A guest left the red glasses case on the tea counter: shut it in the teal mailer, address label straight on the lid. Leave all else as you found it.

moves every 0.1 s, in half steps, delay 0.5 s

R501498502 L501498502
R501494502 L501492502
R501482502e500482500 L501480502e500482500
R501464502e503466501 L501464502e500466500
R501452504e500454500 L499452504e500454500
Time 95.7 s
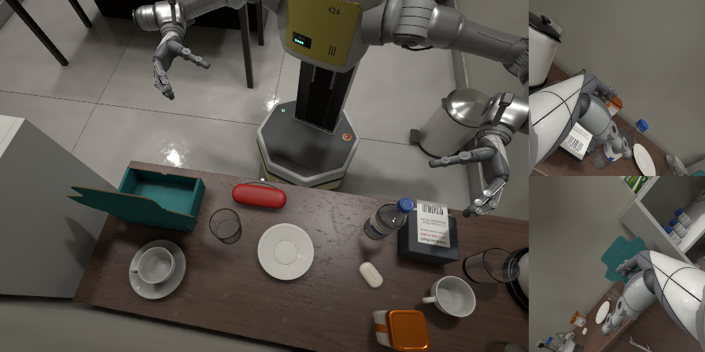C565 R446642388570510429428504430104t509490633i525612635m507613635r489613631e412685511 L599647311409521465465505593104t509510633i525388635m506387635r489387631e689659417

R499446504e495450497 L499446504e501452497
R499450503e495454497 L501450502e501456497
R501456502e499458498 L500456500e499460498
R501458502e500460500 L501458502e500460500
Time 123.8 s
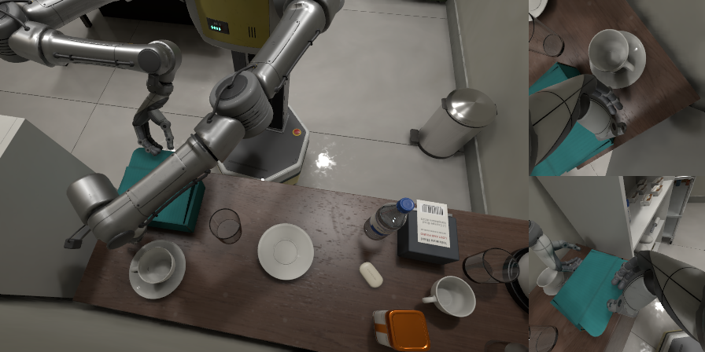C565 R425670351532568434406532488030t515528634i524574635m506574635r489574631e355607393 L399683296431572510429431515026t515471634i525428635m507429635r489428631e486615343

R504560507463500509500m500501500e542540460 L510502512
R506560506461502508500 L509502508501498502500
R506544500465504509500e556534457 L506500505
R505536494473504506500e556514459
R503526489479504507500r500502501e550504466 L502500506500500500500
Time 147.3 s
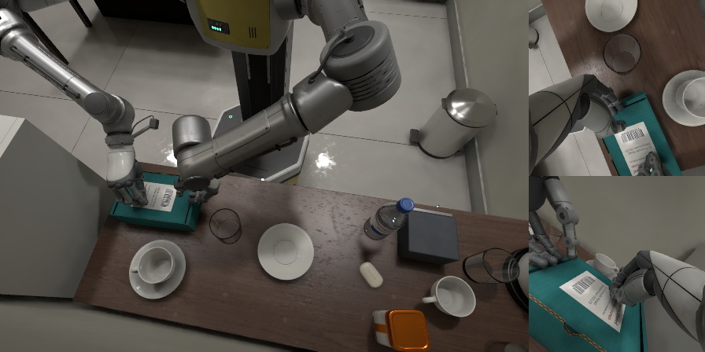C565 R410680318510591460503459409000t518549633i524558636m506553634r489555631e344598406 L444677319429570491430429502017t516466634i525432635m507433635r488432631e535585336

Rt501514494 L501496502
Rt501514494 L501490502
R501498502t501514494 L501482502
R501490502t501514494 L501472502m500501499
R501470504t500511495i499491496m500499499r500503500 L501462504t499504500i500497500m500498499r500496500
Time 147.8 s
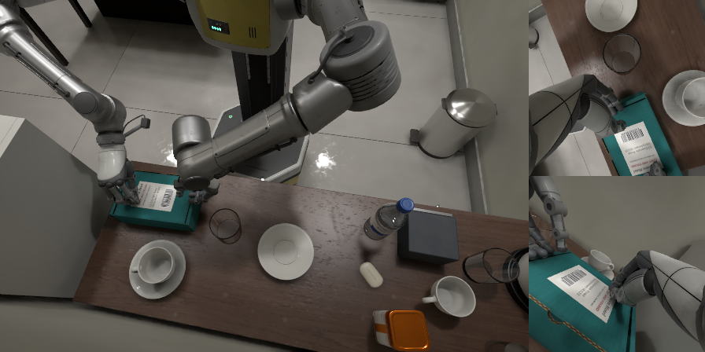C565 R407680318510591460503459409000t518549633i524558636m506553634r489555631e343598408 L444677319429570491429429502017t516466634i525432635m507433635r488432631e535585336

R502446506t498494500i500505500m500509501r500513501 L503448510t499507500i500493500m500494499r500492500
R498430521t495475502i502519501m500522502r500524500 L512438526t498510500i500490500m500490500r501490500
R495428545t495470502i500522500m500527502r500519500 L524438551t498511500i500489500m500489500r501489500e527456519
R492430568t496476501i500519500m500517500r500510499 L530440568t499509500i500491500m500491500r500492500e530452522
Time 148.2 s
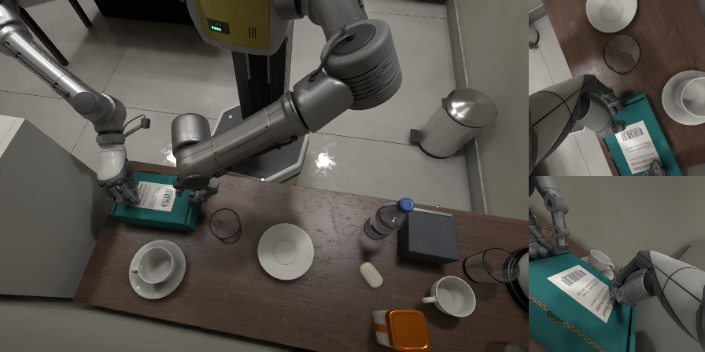C565 R407680318510591460503459409000t518549633i524558636m506553634r489555631e343597409 L444674319429570491429429502018t516466634i525432635m507431636r488432631e536583337

R490434581m500511499r500508500 L531442572r500495500e532456523
R490444576r500506500 L528450563e529466520
R492458561 L524460549e522474516
R495472537m500501500 L516474531
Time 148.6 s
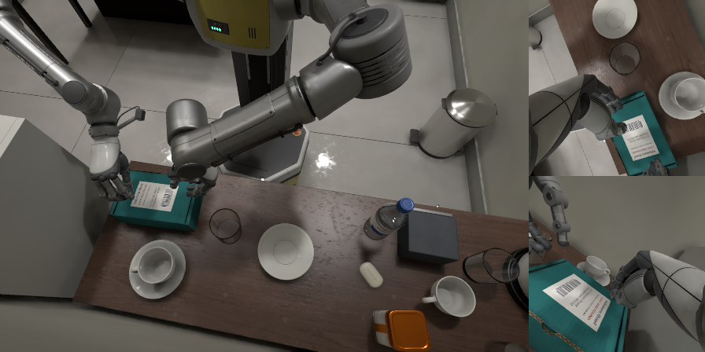C565 R407668321510591460503459409016t516536634i525569636m506567636r489572632e341588415 L445663322429570491430429502034t514474634i525424635m507424635r489423631e540575340

R499488517 L508490512
hold
hold
hold
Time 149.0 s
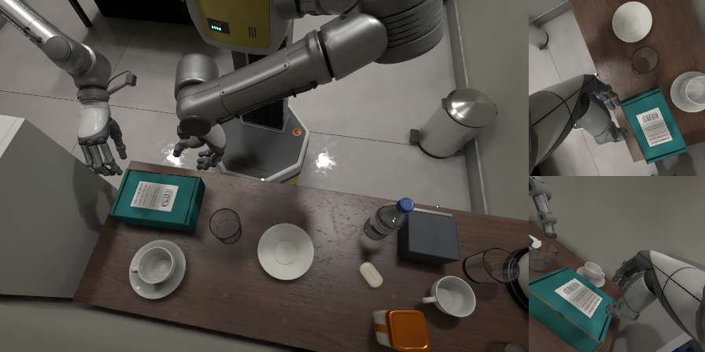C565 R404655337510591459503459409048t513519634i525583636m506583635r489583632e337579430 L451651336429570491430429502048t513481634i525417635m507417635r489417631e547566345

hold
hold
R504498501 L501498504
R504498501
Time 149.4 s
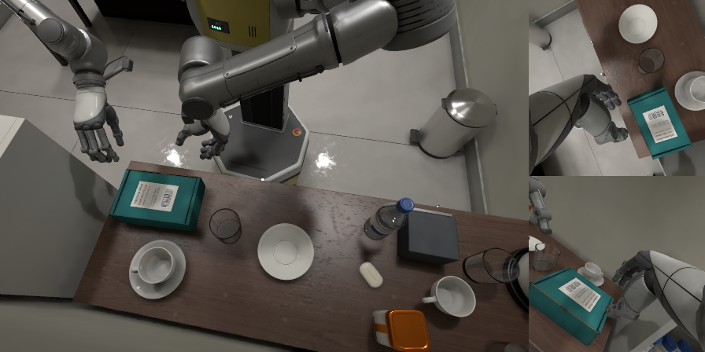C565 R404653340510591460503459409048t513519634i525583636m506583635r489583632e336578433 L453649339429570491430429502048t513481634i525417635m507417635r489417631e548565346

hold
hold
hold
hold
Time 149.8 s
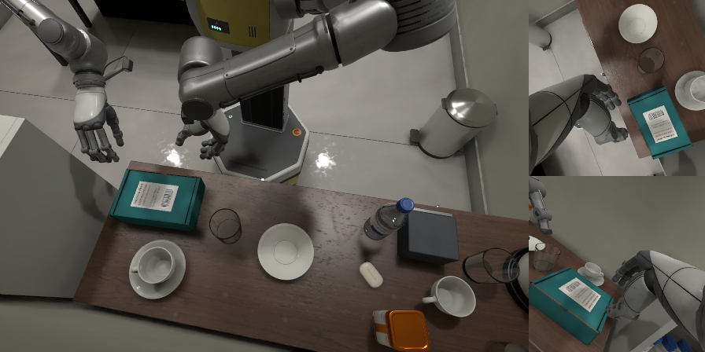C565 R404653341510591460503459409048t513519634i525583636m506583635r489583632e336578433 L453649339429570491430429502048t513481634i525417635m507417635r489417631e548565346

hold
L503498501
hold
hold
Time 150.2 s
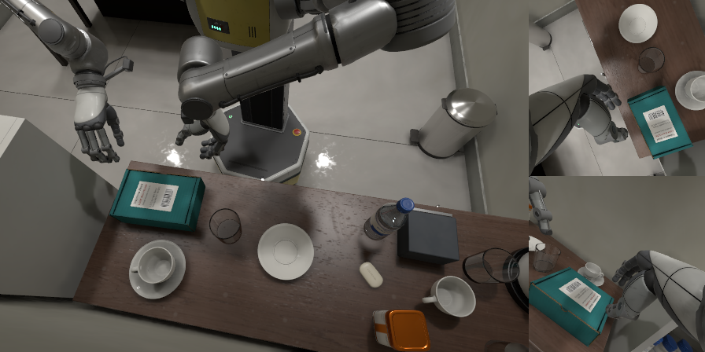C565 R404653341510591460503459409048t513519634i525583636m506583635r489583632e336578432 L453649339429570491430429502048t513481634i525417635m507417635r489417631e548565346

hold
hold
hold
hold
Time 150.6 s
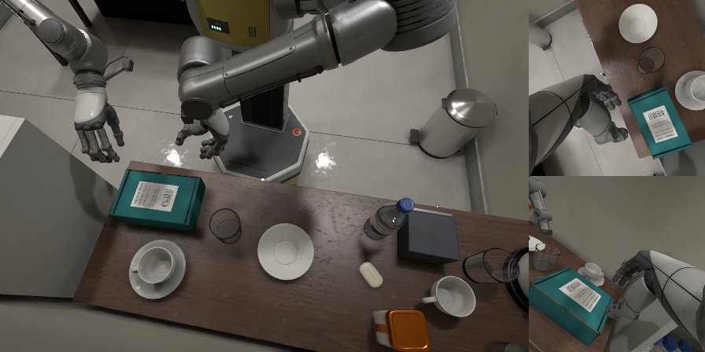C565 R404653341510591460503459409048t513519634i525583636m506583635r489583632e336578432 L453649339429570491430429502048t513481634i525417635m507417635r489417631e548565346

hold
hold
hold
hold
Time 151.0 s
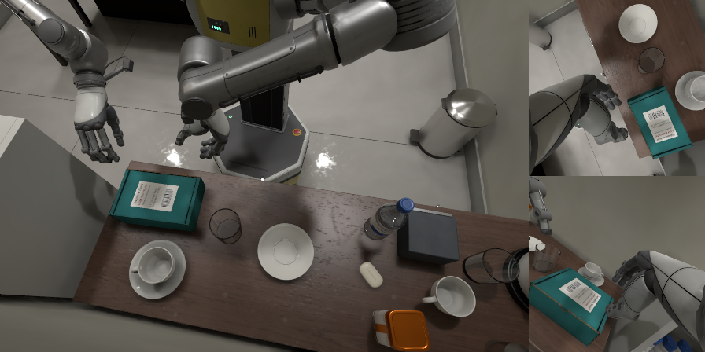C565 R404653341510591460503459409048t513519634i525583636m506583635r489583632e336578432 L453649339429570491430429502048t513481634i525417635m507417635r489417631e548565346

done
